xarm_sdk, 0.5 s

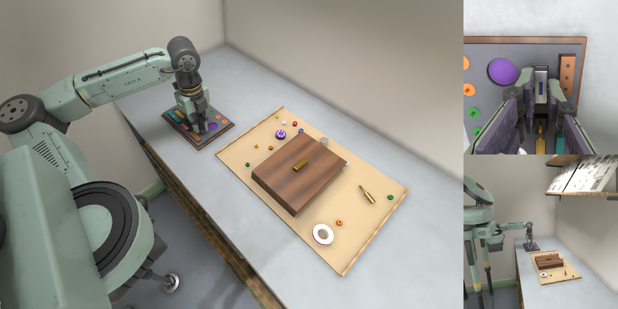R 526 299 43, 0 0 -100, -99 -11 0, 13. Base. Camera 330 -181 587, 32 48 -81, 81 -59 -3
arm.set_servo_cartesian([526.0, 299.1, 43.2, -179.9, -0.1, -83.4])
arm.set_gripper_position(92)
base.move(0.0, 0.0, 0.0)

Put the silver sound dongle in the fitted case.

arm.set_servo_cartesian([526.0, 298.9, 36.6, -179.9, -0.1, -83.7])
arm.set_gripper_position(2)
